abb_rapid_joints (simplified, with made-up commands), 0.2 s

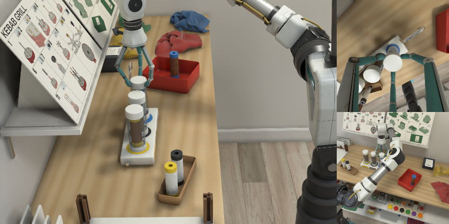R joints 130 32 -121 71 -60 89 5, 635 -174 188, 0 0 -100, -90 -44 0, 52, tips 0 -33 198, 28 16 199, -28 17 199. Torso joints 270. Base. Camera 401 1331 1042, 8 -84 -54, -100 -6 -5
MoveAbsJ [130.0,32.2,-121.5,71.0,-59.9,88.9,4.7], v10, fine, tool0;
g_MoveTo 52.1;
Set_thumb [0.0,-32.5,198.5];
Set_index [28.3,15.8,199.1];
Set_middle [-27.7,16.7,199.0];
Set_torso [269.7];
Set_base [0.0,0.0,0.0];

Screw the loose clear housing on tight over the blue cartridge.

MoveAbsJ [131.9,31.3,-125.3,71.2,-57.2,87.1,38.6], v80, fine, tool0;
g_MoveTo 37.1;
Set_thumb [0.0,-20.0,195.7];
Set_index [12.3,5.9,194.8];
Set_middle [-11.7,6.6,195.0];
